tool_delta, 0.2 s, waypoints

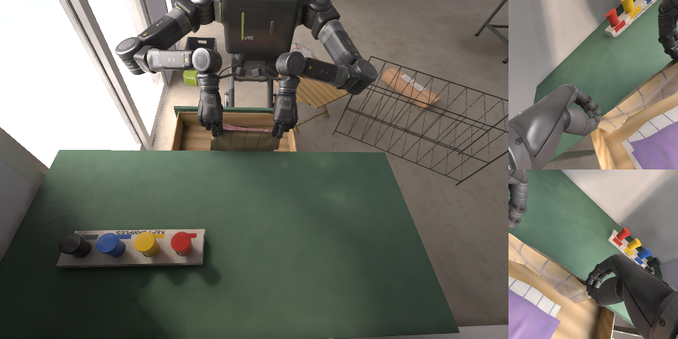R -88 626 570, 2 100 -1, 9 -1 -100, 0, tips 16 42 122, 23 54 125, 6 55 124, -10 43 56, -22 41 51. L 115 625 574, -1 100 -1, 5 1 100, 0, tips 15 -42 123, 24 -54 125, 6 -54 124, -10 -43 56, -22 -42 51. Base. Camera 1529, 5 83 55, 100 -6 0

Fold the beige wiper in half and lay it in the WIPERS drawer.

R500493530500500500500t501507498i499495498m500497498r500500500l501500501 L500507530500500500500t501490496i499507497m500504498r500500500l500500500 B500500500
